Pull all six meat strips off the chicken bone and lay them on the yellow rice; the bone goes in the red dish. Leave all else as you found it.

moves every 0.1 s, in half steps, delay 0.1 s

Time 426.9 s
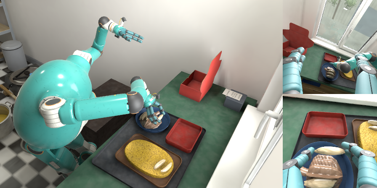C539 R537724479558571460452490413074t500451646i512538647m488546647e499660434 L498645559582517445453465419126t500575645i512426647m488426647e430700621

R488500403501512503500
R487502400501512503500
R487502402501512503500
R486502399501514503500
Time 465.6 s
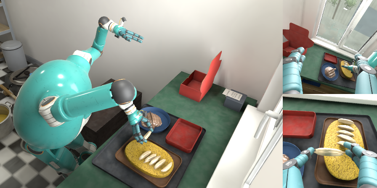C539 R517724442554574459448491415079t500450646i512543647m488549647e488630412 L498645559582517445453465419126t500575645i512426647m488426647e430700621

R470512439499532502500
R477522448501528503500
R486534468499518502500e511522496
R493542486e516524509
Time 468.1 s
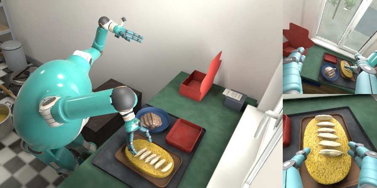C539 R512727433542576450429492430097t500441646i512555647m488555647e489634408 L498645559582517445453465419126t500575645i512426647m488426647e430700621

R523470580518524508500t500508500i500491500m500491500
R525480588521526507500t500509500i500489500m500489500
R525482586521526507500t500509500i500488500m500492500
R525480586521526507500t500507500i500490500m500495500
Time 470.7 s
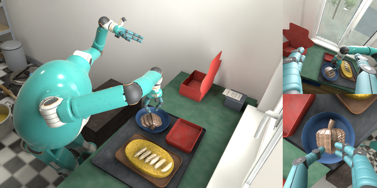C539 R528723493501600495402500481024t500479646i512520647m488521647e496647433 L498645559582517445453465419126t500575645i512426647m488426647e430700621

R504530486524498504500t500504499i500497499m500498499
R501532492518500504500t500506498i500495499m500496499
R500532496509500504500t500499500i500500501m500499500
R501528498i500501501m500500501
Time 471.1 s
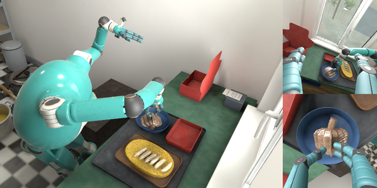C539 R529729491498599512402500481016t500484644i512516646m488518646e498652420 L498645559582517445453465419126t500575645i512426647m488426647e430700621

R500518500
hold
R500500500i500501500
hold
Rt500503501i500495500m500496500
Rt500504501m500495500
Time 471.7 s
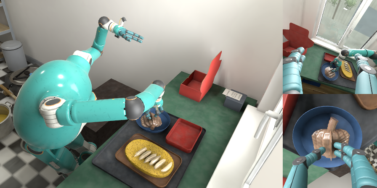C539 R529733491497599512402500480021t500480645i512518647m488518647e498655420 L498645559582517445453465419126t500575645i512426647m488426647e430700621

Rt500504500i500494500m500495500
Rt500506500i500494500m500495500
Rt500506500i500494500m500495500
Ri500499500m500495500
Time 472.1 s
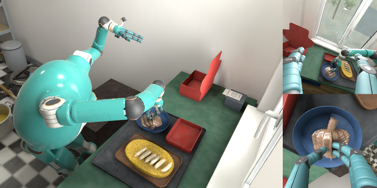C539 R529733491497599512402500480011t500485646i512513647m488513647e498655420 L498645559582517445453465419126t500575645i512426647m488426647e430700621

Rt500506500m500494500
Rt500506500m500494500
R500498500t500501499i500497499m500498499
R500484500t500510494i500490496m500491495
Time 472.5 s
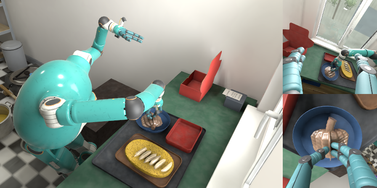C539 R529732491497599512402500480002t500491646i512512647m488509648e498655420 L498645559582517445453465419126t500575645i512426647m488426647e430700621

R500470500t500519488i500483492m500484491
R500460500t500525485i500479490m500480490
R501458498m500481490
R515456491500506500500i500481491e493474497
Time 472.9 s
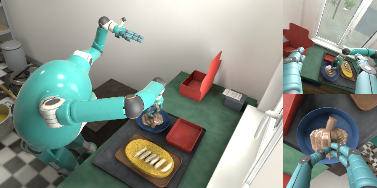C539 R529727491497599512402500480000t500492645i512509646m488508646e498652419 L498645559582517445453465419126t500575645i512426647m488426647e430700621

R530460483500514500500
R548478471500522500500
R563494462500530500500
R570498455500534500500
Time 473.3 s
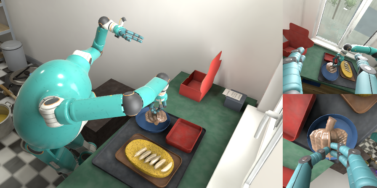C539 R535720487499599512401500490000t500492645i512508646m488508646e497648418 L498645559582517445453465419126t500575645i512426647m488426647e430700621

R570500457500534500500
R571500457500534500500
R571500457500534500500
R570502457498534499500
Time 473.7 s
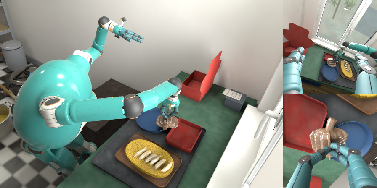C539 R552719477501599512402499519000t500492644i512508646m488508646e498653419 L498645559582517445453465419126t500575645i512426647m488426647e430700621

R570500457499532497500
R565498461501530498500
R559500465500528500500
R544502474498522499500
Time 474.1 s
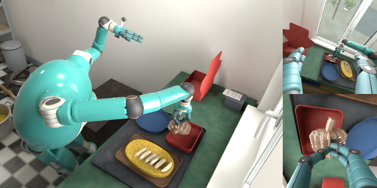C539 R566719468504599512408500540000t500492644i512508646m488508646e499657424 L498645559582517445453465419126t500575645i512426647m488426647e430700621

R530500481499514497500
R516498489501508498500
hold
R500498500498500499500
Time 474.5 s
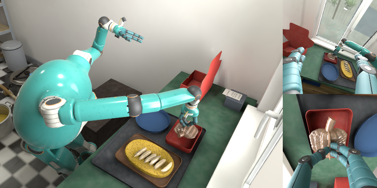C539 R573719464506599511414500550000t500492644i512508646m488508646e499661431 L498645559582517445453465419126t500575645i512426647m488426647e430700621

hold
hold
hold
R499514502500502500500
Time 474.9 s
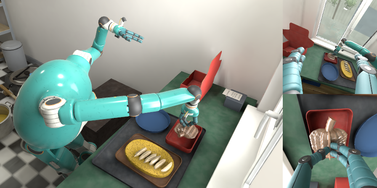C539 R573719464506599510414500550000t500492644i512508646m488508646e499661431 L498645559582517445453465419126t500575645i512426647m488426647e430700621

R497528503
R497534503500502500500
R500528500
R500528500
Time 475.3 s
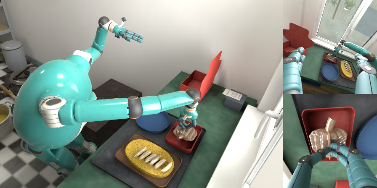C539 R572725465507599510414500552000t500492644i512508646m488508646e499663430 L498645559582517445453465419126t500575645i512426647m488426647e430700621

R500528500
R500526500
R500524500
R500516500
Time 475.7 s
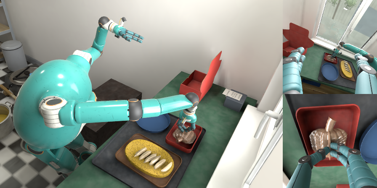C539 R572731465507599510414500552000t500492645i512508646m488508646e500666430 L498645559582517445453465419126t500575645i512426647m488426647e430700621

hold
hold
hold
R500500500
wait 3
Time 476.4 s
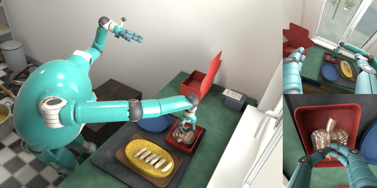C539 R572732465507599510414500552000t500492645i512508646m488507646e500667430 L498645559582517445453465419126t500575645i512426647m488426647e430700621

R500500500
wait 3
Rt500516492i500486494m500487494
Rt500505498i500496499m500496499
Rt500499500i500501500m500501500
Rt500498500i500502500m500502500
Rt500497500i500503500m500503500
Rt500496500i500504500m500505500
Rt500491500i500508500m500509500
Rt500493500
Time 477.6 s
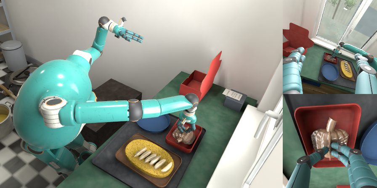C539 R572732465507599510414500552008t500487645i512512646m488512646e500667430 L498645559582517445453465419126t500575645i512426647m488426647e430700621

Rt500495500
hold
R500496500
R500482500
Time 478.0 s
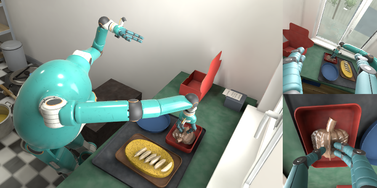C539 R572732465507599510414500552020t500481645i512518646m488518646e500667430 L498645559582517445453465419126t500575645i512426647m488426647e430700621

R498466499500498500500t500498500i500501500m500501500
R487448499496492500500
R477440498491484500500t500497500i500503500m500503500
R470452500487476499500
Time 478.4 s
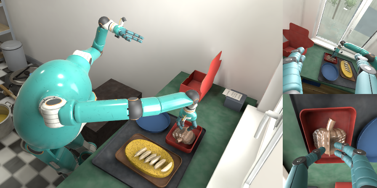C539 R570723464506599508412502548023t500479645i512519647m488519646e499659427 L498645559582517445453465419126t500575645i512426647m488426647e430700621

R461472500485472500500t500497500i500504500m500504500
R459482499483470499500
R460482497483470499500t500496500i500503500m500503500
R460482497483470499500
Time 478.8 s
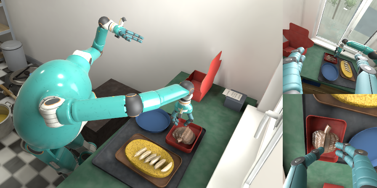C539 R562717464507600498404507528029t500476645i512523647m488523646e498651421 L498645559582517445453465419126t500575645i512426647m488426647e430700621

R459482499483470499500t500496500i500503500m500503500
R459484499483470499500i500503500m500503500
R459482499483470499500t500497500i500504500m500504500
R459484499483470499500
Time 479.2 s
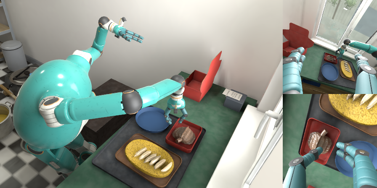C539 R553713463510599487401510504037t500472645i512526647m488526646e495644418 L498645559582517445453465419126t500575645i512426647m488426647e430700621

R460484497483472499500t500497500i500504500m500504500
R460484497483472499500t500497500
R457484498483470499500t500496500i500504500m500504500
R459484499485470500500
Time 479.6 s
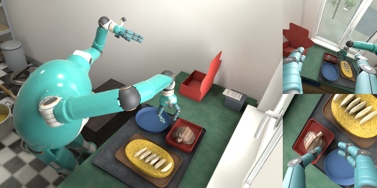C539 R545710462514596478402511483043t500470645i512530647m488530647e493639417 L498645559582517445453465419126t500575645i512426647m488426647e430700621

R459482499483470499500t500496500i500504500m500504500
R459482499483470499500e485468500
R458482497483470499500t500496500i500504500m500504500
R458484497483470499500
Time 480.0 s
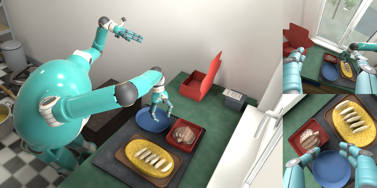C539 R535705462523592469410508457051t500465645i512534647m488534646e490631415 L498645559582517445453465419126t500575645i512426647m488426647e430700621

R460486497483472499500t500497500i500503500m500503500
R463486499486474498500
R468488499487478499500t500498500i500502500m500502500
R477490498491484500500
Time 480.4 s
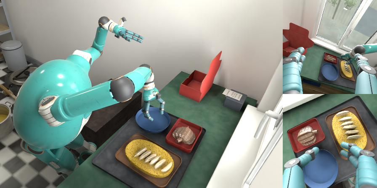C539 R527702461531588464421503439057t500462645i512536647m488536646e487627415 L498645559582517445453465419126t500575645i512426647m488426647e430700621

R486494498493490501500
R494498499
R497500501500498500500
hold
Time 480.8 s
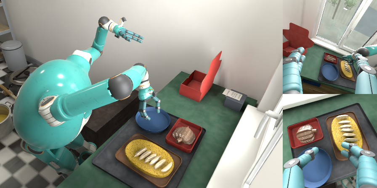C539 R524701461533586462425500434059t500461645i512537647m488537646e486626415 L498645559582517445453465419126t500575645i512426647m488426647e430700621

hold
hold
hold
hold
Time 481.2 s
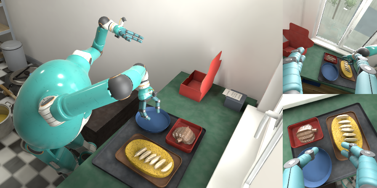C539 R524701461534587463426500433059t500461645i512537647m488537646e486626415 L498645559582517445453465419126t500575645i512426647m488426647e430700621

hold
hold
hold
hold
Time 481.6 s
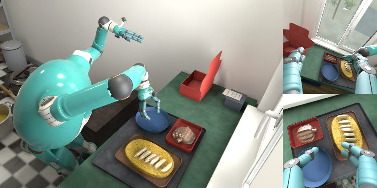C539 R524701461533587463426500433059t500461645i512537647m488537646e486626415 L498645559582517445453465419126t500575645i512426647m488426647e430700621

hold
hold
hold
hold
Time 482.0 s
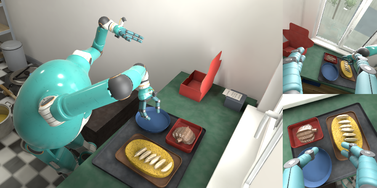C539 R524701461533587463426500433059t500461645i512537647m488537646e486626415 L498645559582517445453465419126t500575645i512426647m488426647e430700621

done
